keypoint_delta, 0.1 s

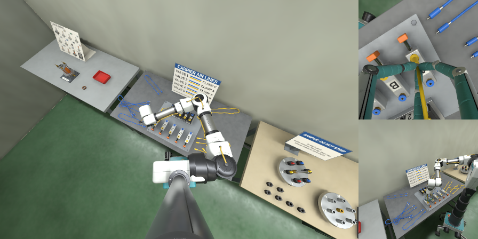R -232 1043 378, -1 99 11, -4 -11 99, 2, tips 0 -11 199, 6 4 200, -3 3 200. Base. Head -2 69. Camera 1143, 0 93 36, 100 0 0

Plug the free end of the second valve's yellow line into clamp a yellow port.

R500506498501501482499498518t500519493i475486489m521487489 B500500500
